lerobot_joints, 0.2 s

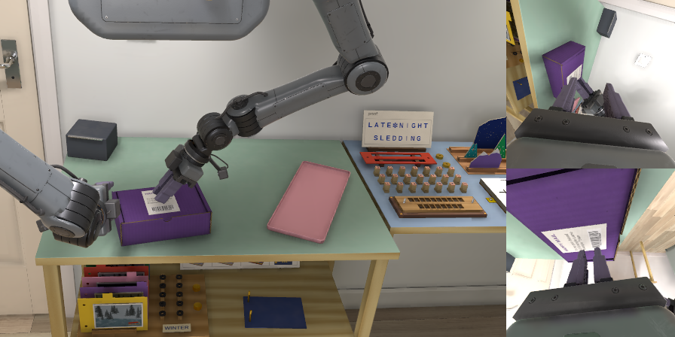R joints 12 40 -85 105 -15 -29 4, 158 -3 100, 3 58 -81, -99 -11 -12, 16. L joints -58 24 -48 94 47 36 -72, 30 121 179, 90 -24 -36, 37 4 93, 50. Torso joints 733. Base. Camera -1019 105 870, 83 -23 -50, -22 -97 8
{"right_j1.pos": 12.3, "right_j2.pos": 39.6, "right_j3.pos": -84.9, "right_j4.pos": 104.9, "right_j5.pos": -14.8, "right_j6.pos": -28.6, "right_j7.pos": 3.9, "right_grip.pos": 17, "left_j1.pos": -58.3, "left_j2.pos": 24.0, "left_j3.pos": -47.9, "left_j4.pos": 94.3, "left_j5.pos": 46.7, "left_j6.pos": 36.1, "left_j7.pos": -71.9, "left_grip.pos": 53, "t1.pos": 733.2, "forward.pos": 0.0, "left.pos": 0.0, "turn_left.pos": 0.0}

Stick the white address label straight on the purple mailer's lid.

{"right_j1.pos": 11.1, "right_j2.pos": 39.1, "right_j3.pos": -85.6, "right_j4.pos": 103.2, "right_j5.pos": -12.8, "right_j6.pos": -27.6, "right_j7.pos": 2.1, "right_grip.pos": 17, "left_j1.pos": -59.1, "left_j2.pos": 25.5, "left_j3.pos": -47.8, "left_j4.pos": 95.3, "left_j5.pos": 48.0, "left_j6.pos": 36.5, "left_j7.pos": -70.7, "left_grip.pos": 53, "t1.pos": 732.8, "forward.pos": -0.1, "left.pos": 0.1, "turn_left.pos": 0.0}
